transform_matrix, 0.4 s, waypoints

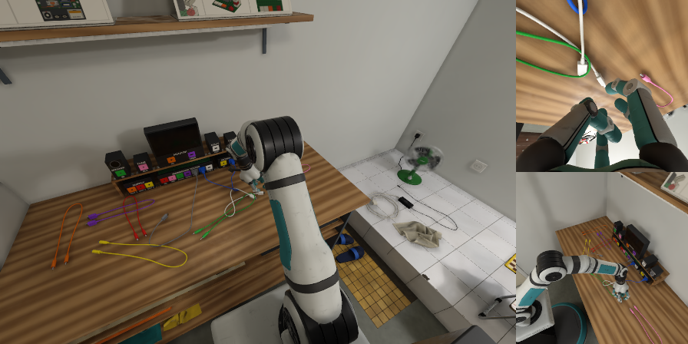R 630 -120 71, -5 -34 -94, -13 -93 35, 43, tips 0 28 100, 22 -7 147, 18 24 147, -18 25 147, -22 -7 147. Base. Camera 19 153 783, 67 -30 -68, -41 -91 0
matrix: 0.990 -0.133 -0.051 0.630 -0.143 -0.929 -0.341 -0.120 -0.002 0.345 -0.939 0.071; gripper: 0.043; thumb: 0.000 0.028 0.100; index: 0.022 -0.007 0.147; middle: 0.018 0.024 0.147; ring: -0.018 0.025 0.147; little: -0.022 -0.007 0.147
base: 0.000 0.000 0.000

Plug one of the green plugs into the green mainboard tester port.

matrix: 0.990 -0.132 -0.051 0.630 -0.141 -0.929 -0.341 -0.119 -0.002 0.345 -0.939 0.071; gripper: 0.025; index: 0.056 -0.018 0.151; middle: 0.010 0.013 0.147; ring: -0.010 0.013 0.147; little: -0.056 -0.019 0.151
